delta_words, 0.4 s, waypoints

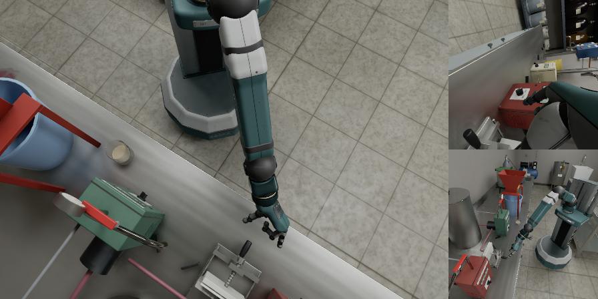R 109 838 -21, -35 80 -48, 79 -2 -61, 67, tips 15 -11 123, 21 105 125, 6 37 69. Camera 1637, 0 97 26, 100 0 0

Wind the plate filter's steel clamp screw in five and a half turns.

done
